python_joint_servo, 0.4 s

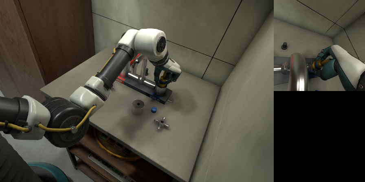R joints 37 24 78 4 -81 28, 586 -462 76, 0 1 -100, 82 -58 0, 25, tips 14 27 124, 24 67 125, 5 67 125, -9 40 60, -21 39 54. Torso joints 353. Base. Camera 73 -540 500, 68 23 -70, 43 -90 11
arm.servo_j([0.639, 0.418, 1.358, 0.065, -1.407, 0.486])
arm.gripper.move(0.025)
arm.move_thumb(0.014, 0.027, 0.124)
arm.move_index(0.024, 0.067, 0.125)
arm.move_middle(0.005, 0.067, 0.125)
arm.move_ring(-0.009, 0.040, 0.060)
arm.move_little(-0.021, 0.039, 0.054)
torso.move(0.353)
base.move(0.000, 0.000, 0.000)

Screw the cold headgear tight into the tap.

arm.servo_j([0.847, 0.248, 0.987, -0.444, -1.599, 1.205])
arm.gripper.move(0.011)
arm.move_thumb(0.018, 0.051, 0.116)
arm.move_index(0.022, 0.053, 0.121)
arm.move_middle(0.005, 0.056, 0.121)
arm.move_ring(-0.010, 0.041, 0.057)
arm.move_little(-0.021, 0.041, 0.052)
